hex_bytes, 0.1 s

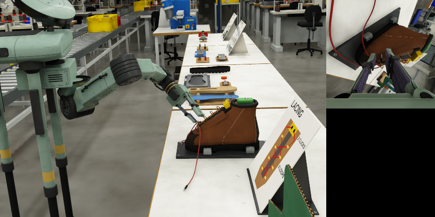R 107 523 1595, 54 57 -62, 65 -75 -12, 24. Base. Camera 647, -1 29 96, 100 5 0

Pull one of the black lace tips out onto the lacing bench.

8037FC81C7D27A97F0CBD800800800
